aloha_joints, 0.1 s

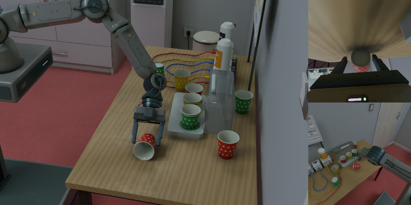R joints -19 76 -31 74 -31 45 122, 665 -170 32, 1 -78 -62, 100 0 1, 78. Torso joints 550. Base. Camera 857 -1207 856, -13 84 -53, 99 17 2
[-0.323, 1.329, -0.542, 1.289, -0.533, 0.779, 2.135, 0.71, 0.550, 0.000, 0.000, 0.000]

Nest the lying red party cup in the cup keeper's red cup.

[-0.322, 1.328, -0.541, 1.289, -0.533, 0.779, 2.134, 0.71, 0.550, 0.000, 0.000, 0.000]
